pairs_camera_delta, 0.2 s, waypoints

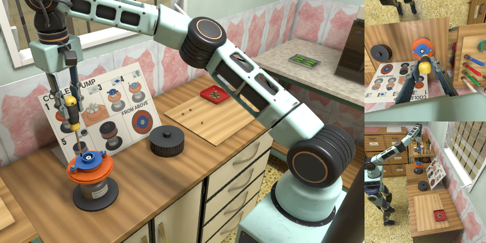R -292 -38 773, -2 81 59, -58 47 -67, 32. Base. Camera 1637, 3 -81 -59

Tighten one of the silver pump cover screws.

position x=-21 y=+13 z=-10 rotation rx=+0.7 ry=-9.9 rz=-6.8 grip=-9 | base forward=+0 left=+0 turn_left=+0.0
